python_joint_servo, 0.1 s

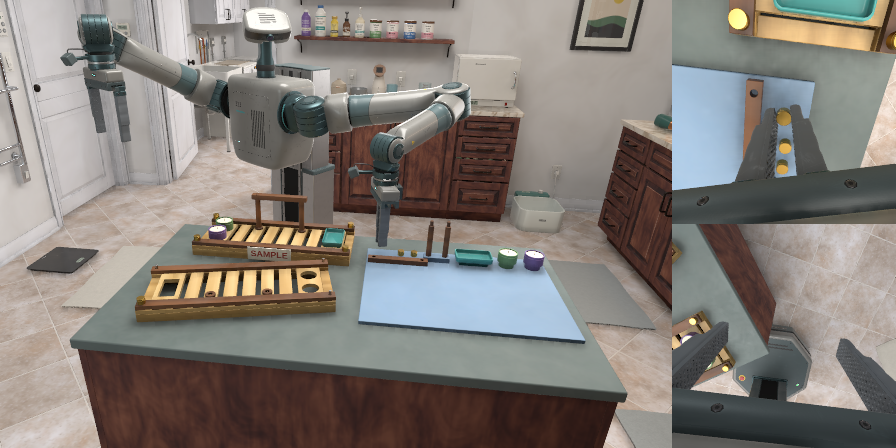R joints 119 12 -95 79 -63 96 -113, 602 1 318, 0 0 -100, 0 -100 0, 128. L joints 73 126 -85 130 92 -77 -36, 190 615 56, 0 0 -100, -65 -76 0, 17. Torso joints 659. Base. Camera 1192 1304 636, -70 -59 -40, -66 75 2
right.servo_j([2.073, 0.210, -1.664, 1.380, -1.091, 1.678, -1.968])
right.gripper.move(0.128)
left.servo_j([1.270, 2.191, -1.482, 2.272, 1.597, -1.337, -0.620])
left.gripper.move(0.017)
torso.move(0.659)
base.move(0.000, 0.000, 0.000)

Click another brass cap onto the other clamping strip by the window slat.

right.servo_j([2.072, 0.209, -1.664, 1.379, -1.091, 1.678, -1.968])
left.servo_j([1.249, 2.048, -1.330, 2.307, 1.646, -1.440, -0.437])
left.gripper.move(0.000)
